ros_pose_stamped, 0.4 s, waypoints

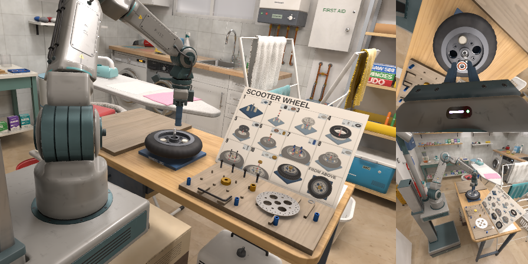R 538 53 139, 0 0 -100, 83 56 0, 24. Base. Camera -304 -491 482, 82 45 -35, 51 -85 10
pose: {position: {x: 0.5377, y: 0.0532, z: 0.1390}, orientation: {x: -0.471, y: -0.882, z: 0.002, w: 0.001}}
gripper: {position: 0.0243}
base: {forward: 0.0000, left: 0.0000, turn_left: 0.000}

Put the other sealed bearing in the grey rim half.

pose: {position: {x: 0.5396, y: 0.0672, z: 0.1404}, orientation: {x: -0.471, y: -0.882, z: 0.001, w: 0.002}}
gripper: {position: 0.0000}
base: {forward: -0.0001, left: 0.0000, turn_left: 0.000}
